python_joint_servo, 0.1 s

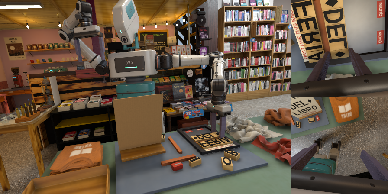R joints 155 34 -114 99 -37 100 -122, 338 -156 483, 0 0 -100, 0 -100 0, 128. L joints 88 92 -114 105 83 -65 -52, 326 502 42, 0 0 -100, -92 -39 0, 56. Torso joints 393. Base. Camera 1127 297 423, -96 -20 -20, -19 98 -8
right.servo_j([2.698, 0.590, -1.989, 1.724, -0.649, 1.738, -2.130])
right.gripper.move(0.128)
left.servo_j([1.541, 1.599, -1.990, 1.828, 1.449, -1.141, -0.916])
left.gripper.move(0.056)
torso.move(0.393)
base.move(0.000, 0.000, 0.000)

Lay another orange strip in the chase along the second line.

right.servo_j([2.699, 0.592, -1.989, 1.726, -0.649, 1.738, -2.130])
left.servo_j([1.558, 1.619, -1.962, 1.849, 1.454, -1.186, -0.920])
left.gripper.move(0.065)
